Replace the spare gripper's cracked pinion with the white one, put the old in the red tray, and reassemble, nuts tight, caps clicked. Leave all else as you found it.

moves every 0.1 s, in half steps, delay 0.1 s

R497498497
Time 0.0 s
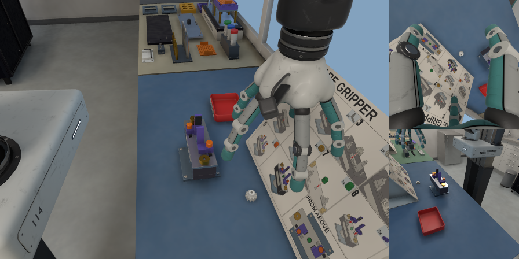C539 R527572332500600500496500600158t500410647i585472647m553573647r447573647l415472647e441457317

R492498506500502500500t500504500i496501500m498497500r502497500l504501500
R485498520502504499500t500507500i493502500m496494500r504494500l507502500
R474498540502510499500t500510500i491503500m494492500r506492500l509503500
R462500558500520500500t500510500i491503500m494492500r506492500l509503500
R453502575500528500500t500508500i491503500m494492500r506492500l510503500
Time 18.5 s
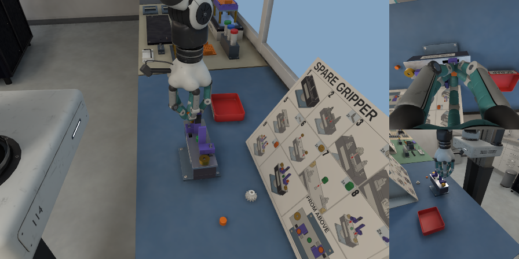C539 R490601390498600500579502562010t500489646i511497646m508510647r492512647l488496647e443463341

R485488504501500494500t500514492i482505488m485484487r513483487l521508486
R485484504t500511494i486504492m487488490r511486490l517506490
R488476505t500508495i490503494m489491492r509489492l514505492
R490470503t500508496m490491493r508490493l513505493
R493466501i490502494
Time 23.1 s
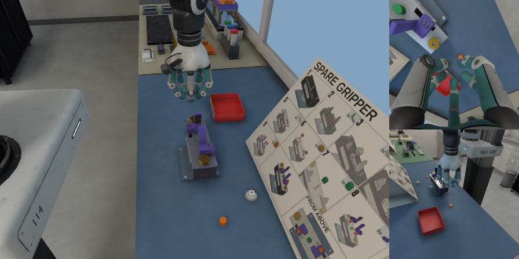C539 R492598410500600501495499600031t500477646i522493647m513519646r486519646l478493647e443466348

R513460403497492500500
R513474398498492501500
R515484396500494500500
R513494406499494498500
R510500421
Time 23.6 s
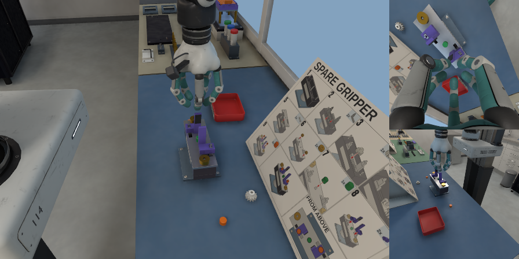C539 R496590384500600501488499599031t500477646i522493647m513519646r486519646l478493647e438459332

R507502442
R504504461498498501500
R503502479
R501500492
hold
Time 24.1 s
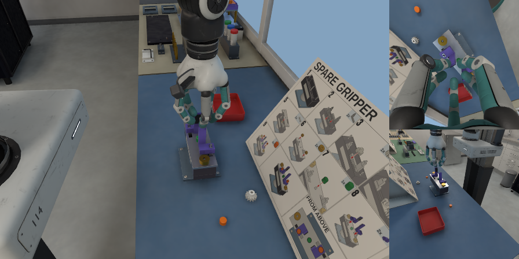C539 R498591372500600500486500599031t500477646i522493647m513519646r486519646l478493647e438458329

hold
R500518497
R502538496
R502540496
R500530497
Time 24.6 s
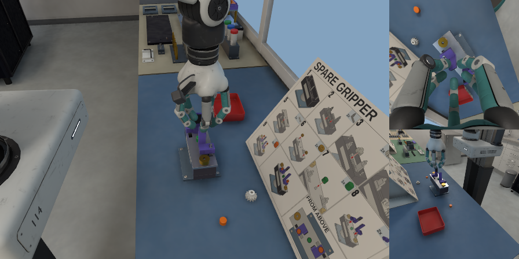C539 R498596372500600500486500599031t500477646i522493647m513519646r486519646l478493647e441460332

R499526498
R499524498
R497514497
hold
R499498498
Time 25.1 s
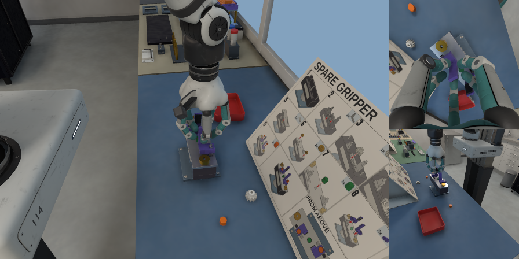C539 R499602372500600500486500599031t500477646i522493647m513519646r486519646l478493647e445461334

hold
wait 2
Rt500503500i496501500m498497500r502498500l503501500
Rt500505500i495501500m498496500r503497500l505502500
Ri495501500m497496500r503497500
Rt500505500i495502500m497496500r503496500l505502500
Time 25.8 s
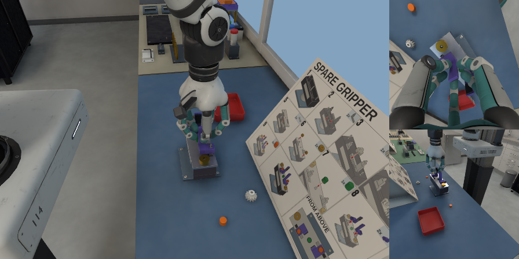C539 R499602372500600500486500599024t500480647i518494647m512516647r488517646l481494647e445461334

Rt500505500i495502500m497496500r503496500l505502500
Rt500505500i494502500m497496500r503496500l505502500
Rt500505500i499500499m497496500r503496500l501500499
Rt500505500m497496500r503496500
Rt500505500m499499500r503496500
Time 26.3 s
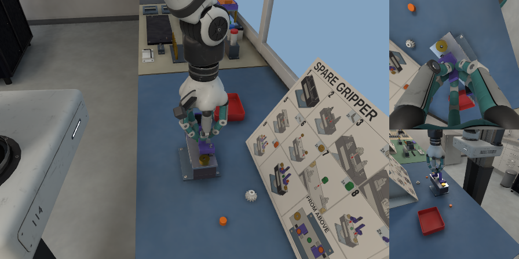C539 R499602372500600500486500599011t500488647i515496648m508511647r492512647l484495647e445461334

Rt500500499r503495499
Rt500504498i493502497m496494496r503495497l507502497
Rt500508495i487504493m492488492r506491493l512503494
Rt500512493i483505491m490486490r509488490l516505491
hold
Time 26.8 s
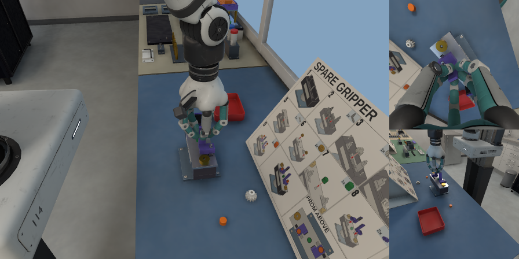C539 R499602372500600500486500599006t500489647i514496646m507509646r493509646l485495646e445461334

R496498498i485504491r508489491
R493496498
R492496496
R493498495
R495500497
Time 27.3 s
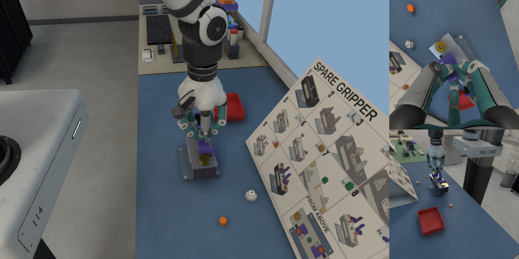C539 R498602372500600500486500599006t500490646i514496646m506509646r494509646l485496646e444461334

R496502498
R499504498l515502492
R500504497
R502504496
hold
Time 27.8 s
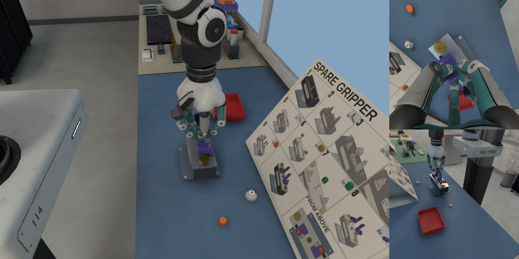C539 R498602372500600500486500599006t500490646i514496646m506509646r494509646l485496646e444461334

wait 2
Rt500505497i492501496m496494496r504494496l508501496
Rt500499500i499500500m500499500r500499500l501500500
Ri501500500m500501500r500501500l499500500
Rr500501500
Rt500500499i500500499m500501499r499501499l499500499
Rt500499499i501499499m501501499
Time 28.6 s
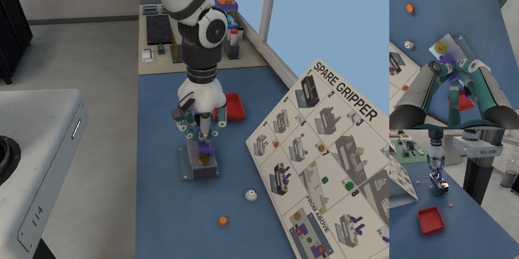C539 R498603372500600500486500599010t500488646i516496647m507511647r493511646l483496646e445462334

Rt500494500i504498500m503504500r497504500l495498500
Rt500490500i508497500m505506500r495507500l492496500
Rt500493501i505498501l494497501
Ri502499501r497503501l498498501
Ri499500500r499501501
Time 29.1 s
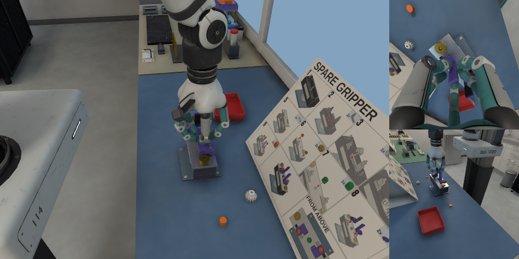C539 R498603372500600500486500599026t500479647i521494647m512517646r487517646l477492647e445462334

Rl502501500
Rl503501500
hold
hold
R497494497
R497490497
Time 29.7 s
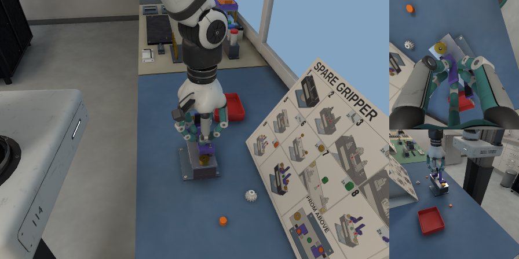C539 R498603372500600500486500599026t500479647i521494647m512517646r488517647l480493647e445461334

R497488497
R499488496
hold
hold
hold
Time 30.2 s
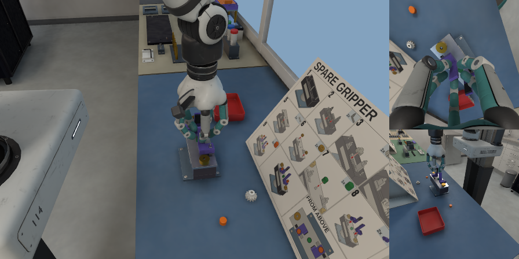C539 R498601371500600500486500599026t500479647i521494647m512517646r488517647l480493647e443461333

Rt500504500i497500500m499498501r502497500l504501500
Rt500506500i495501500m498497501r503496500l505502500
Rt500506500m497496500r503496500l505502500
Rt500506500i495502500m496495500r503496500l506502500
Rt500506500i495502500m497495500r503496500l506502500
Rt500506500i499500500m497495500r503495500l501500500
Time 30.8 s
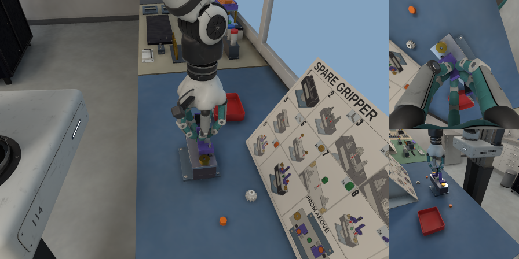C539 R498601371500600500486500599013t500488647i516495648m509513648r491513647l486495648e443461333

Rt500506500m500499499r500500499l501500499
Rt500506500
Rt500504497i491503496m495492496r505493496l509503496
Rt500507494i486505493m491486492r509487493l515505492
Rt500510492i482506490m488482488r511483489l519506489
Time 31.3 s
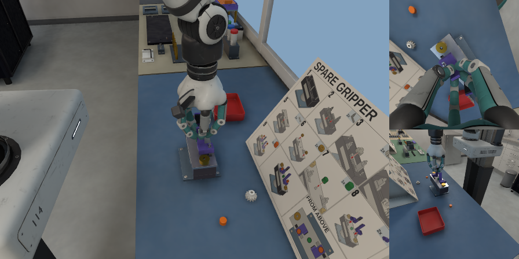C539 R498601371500600500486500599008t500491647i515494647m508512647r492511647l487495647e443461333

Ri483507490m490485489r510485490
R496498498t500511493m491486490r509486491l517507490
R492496496502502499500i484508490
hold
R495496494500500500500
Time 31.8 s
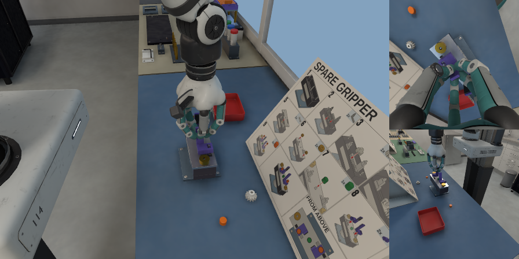C539 R497601371501600500487500599007t500491646i514494647m507511647r493511647l487496647e443460333

R496498493
hold
R499498493
R498498491r507485490l518506489
hold
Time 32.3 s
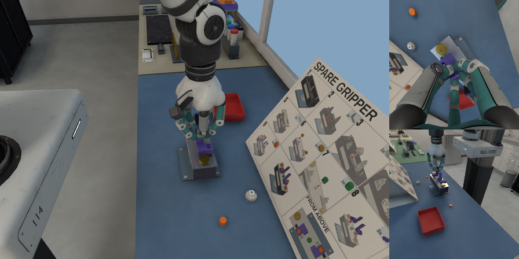C539 R497601370500600500486500599007t500491646i514494647m507511647r493511647l487496647e442460332

R495500494
R495504497i484509490m492486491r507486491
R496510498
R498512501
R501508502r506485492l518506490
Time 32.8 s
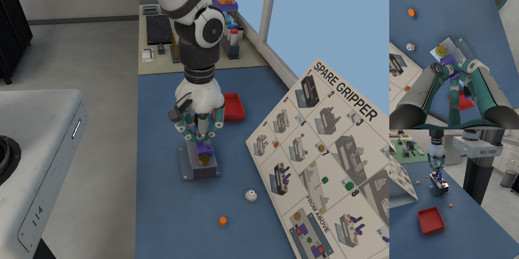C539 R497602370501600500486500599007t500491646i515494647m507511647r494511646l487495647e443461333

R503504500
R503504500
R502504499
Ri484509490m493485491r506484490
hold
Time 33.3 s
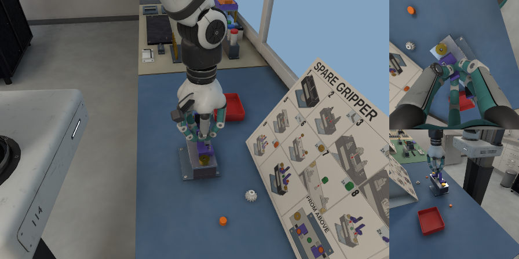C539 R498603371500600500486500599007t500492646i515495647m507511647r493511647l487495647e444461334

hold
Rt500513492i482510488m492483489r507483489l520506487
R500502497i481510488r507482489
R500494497
R499484498l520507487
R499476498
R497472497
R497468497
R498466494500502500500
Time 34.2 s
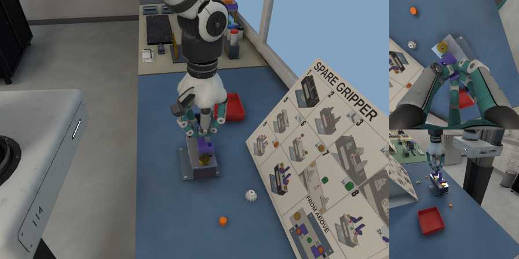C539 R498598371500600500486500599007t500492646i515495647m507511647r493510647l487495647e441459331

R495474481500506500500
R490484466500510500500
R485504448500516500500
R480524433500522500500
R478542424500530500500i481510487m493482489r506482489
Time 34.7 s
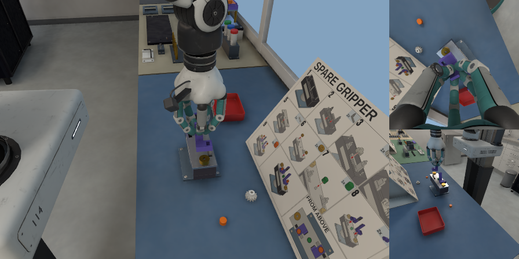C539 R496595362500600500496500600007t500492646i515495647m507511647r493510647l487495647e436457326

R479554421500536500500
R479562421500538500500
R478564424499536498500
R479562434499530498500
R482560444500524500500
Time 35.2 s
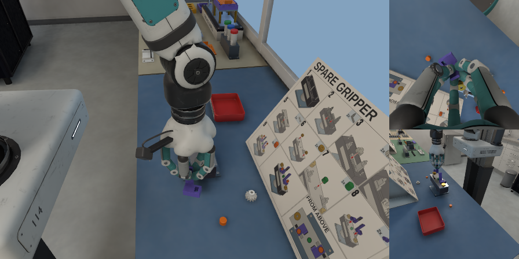C539 R490611342500600500528500596007t500491646i515495647m507511647r493510647l487495647e445459324

R489552462500516500500
R494542477499510498500
R497532490
R496524495m494481489
R499512498500500500500
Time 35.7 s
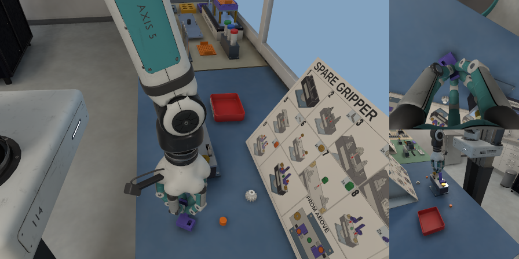C539 R488623335501600500538500592007t500491646i515495647m507511647r493510647l487495647e455464325

hold
hold
Rt500507496i490505494m497491495r503491495l511504494
Rt500499500i499500500m500499500r500499500l501500500
Ri501500500m501500500r500501500l499500500
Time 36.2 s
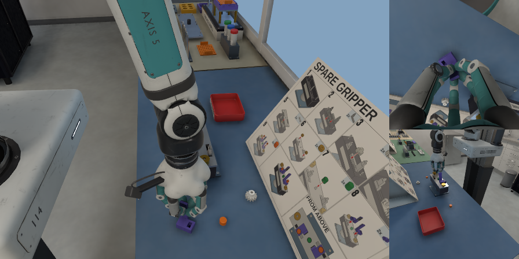C539 R488623335501600500538500592007t500491647i515495647m507511647r492510647l487495648e456464325

Rm501500500
Rt500500499i501500499m501500499r499500499l500500499
Rt500499499m501501499r499500499l500500499
Rt500495500i505499500m503504500r497504500l496499500
Rt500489500i508498500m506507500r494507500l493498499
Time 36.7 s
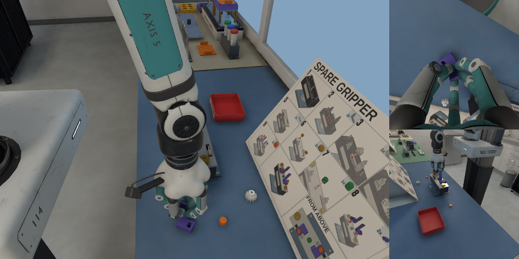C539 R488624336500600500538500592012t500489646i517494647m508513647r492512647l484494648e456465326

Rm505505500r495506500
Rt500495500i503499500m503502500r498503500l498500499
Ri499500500
Ri497501500m500499500r501499500
R499490498i497501500
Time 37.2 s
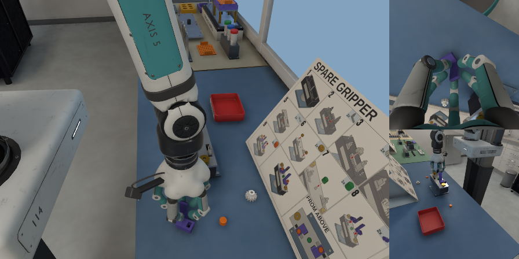C539 R488624336500600500538500592027t500479646i522493647m513518647r487518647l480493646e456465326

R499476498
R497464497
R497458497
R497448500500498500500
R498436501500494500500
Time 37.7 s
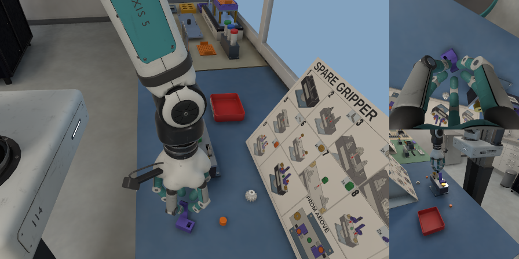C539 R488614336501600500538500593026t500479646i520493647m513517647r488517646l480493646e446460322

R500424516500488500500
R503412534501482502500
R508414556501476502500
R512426573500472500500
R515444589500470500500
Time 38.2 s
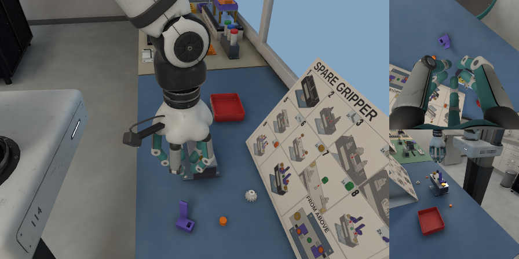C539 R490593347501600500520500598026t500479646i520493647m513517647r488517646l480493646e428454319

R515458599500470500500
R515470602501470502500
R516480604501470502500
R515488597501474502500
R512494586502480499500
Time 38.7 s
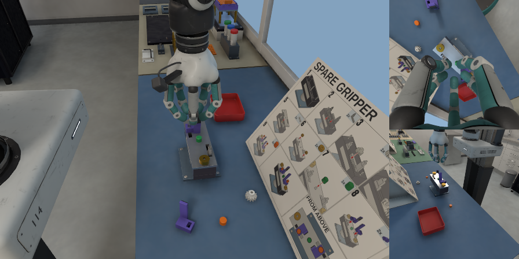C539 R494586375500600499493501600026t500479646i520493647m513517647r488517646l480493646e433457327

R510496568502488499500
R506498547503492500500
R503500526
R501498510
R498498501500500500500
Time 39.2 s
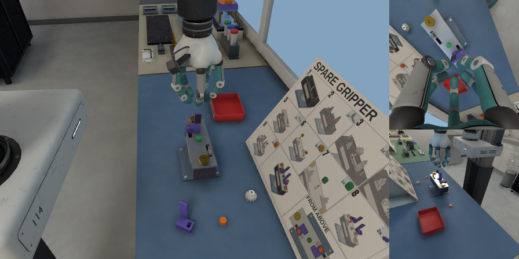C539 R496586387500600500486500599026t500479646i520493647m513517647r488517646l480493646e437459333

hold
hold
R497520497
R497542497
R497554497
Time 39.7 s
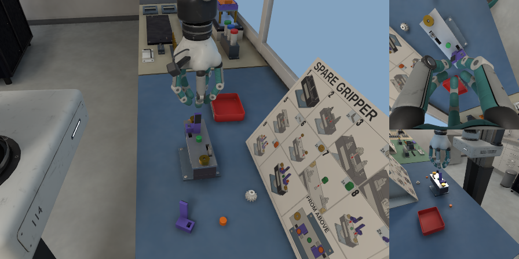C539 R496590387500600500486500599026t500479646i520493647m513517647r488517646l480493646e439460335

R499552498
R500540497
R500530497
R497526497
R497524497
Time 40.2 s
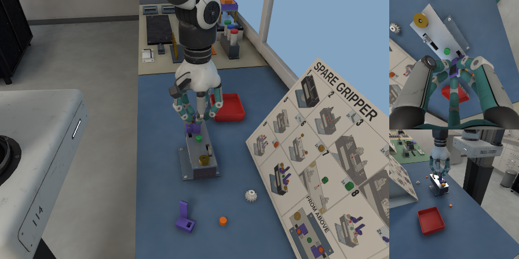C539 R496601387500600500486500599026t500479646i520493647m513517647r488517646l480493646e445463340

R499514498
hold
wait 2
Rt500503500i497501500m498497500r502497500l503501500
Rt500505500i495502500m497496500r503496500l504501500
Ri495502500m497496500r503496500l504501500
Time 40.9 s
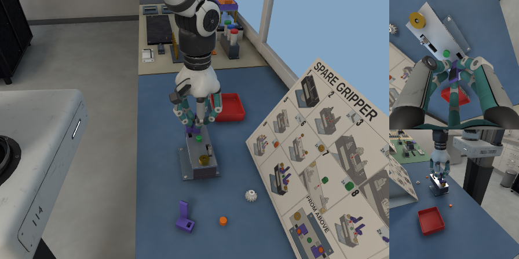C539 R496603387500600500486500599021t500482646i518494647m511515647r489515647l482494647e446464341

R497498497t500505500i495502500m497496500r503496500l505501500
Rt500505500i495502500m497496500r503496500l505502500
Rt500505500i494502500m497495500r503496500l505502500
Rt500505500i499500499m498497499r501499499l500500499
Rt500505500m500500499l500500499
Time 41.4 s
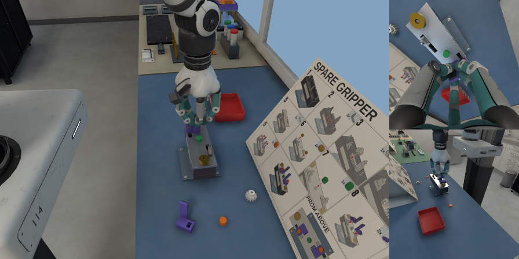C539 R496603386500600500486500599010t500489647i514496648m508511648r492511647l484495648e446464341

Rt500502499i493502497m497496497r503496498l506502497
Rt500506496i486505494m492489494r507489494l514505494
Rt500510493i480506489m489483489r511484489l519507489
Rt500512492i479507487m488483488r511483488l521507488
R499498496l521507487
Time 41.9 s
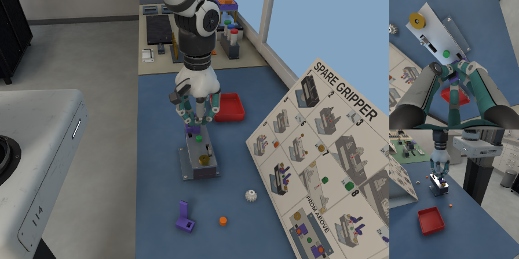C539 R496603387500600500486500599006t500490646i512496648m507510647r494510646l486495647e446464341

R499498490m489484488l520507488
R500498484
R502498483
R502498483
R500498484
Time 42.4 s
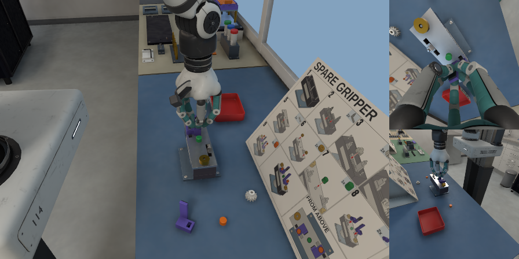C539 R496603384500600500486500599006t500490646i512496648m507510647r494509646l486495647e446463340

R500492487
R499482493
R499474496
R497472497
R497466500
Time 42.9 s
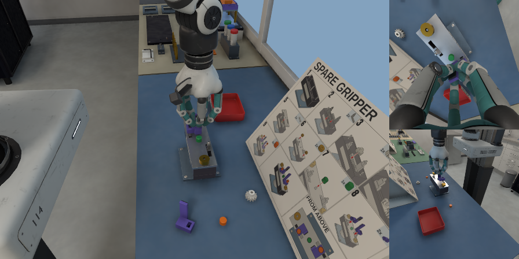C539 R496599382500600500486500599006t500490646i512496648m507510647r494509646l486495647e443462337

R497462503
R496460514500498500500m490484488r509484489l520508487
R490464532500496500500
R486474556500494500500
R482490578500494500500
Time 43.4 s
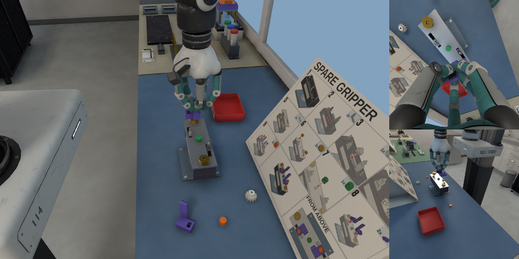C539 R495590389500600500484500599006t500490646i512496648m507510647r494509646l486495647e439460336

R478508592500492500500
R476520596500492500500
R477528595501490502500
R477532595503490500500
R478536592503490500500
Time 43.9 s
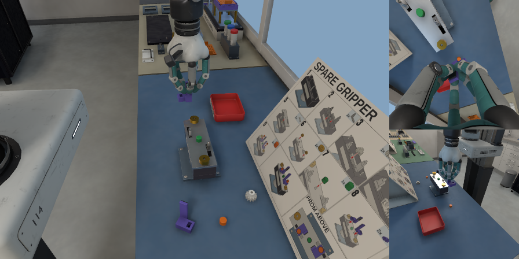C539 R489596415500600500476500597006t500490646i512496648m507510647r494509646l486495647e443468352

R478538592502490499500i479507486m491484488
R478542589500488500500
R478544589501488502500
R479546588503490500500
R479548588502492499500
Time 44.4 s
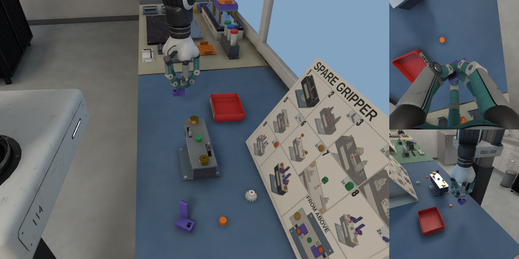C539 R484608440500600499466501594006t500490646i512496648m507509647r494509646l486495647e445481370

R480548579502492499500
R482546569503494500500
R487540553503496500500
R491536536
R494530518502498499500i479508486m492484489r508484489
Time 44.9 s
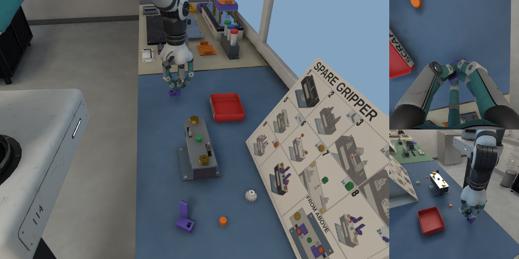C539 R480620457500600499462500592006t500490646i512496648m507509647r494509646l486495647e446497382

R497526505
R499516498
hold
R499500496
hold
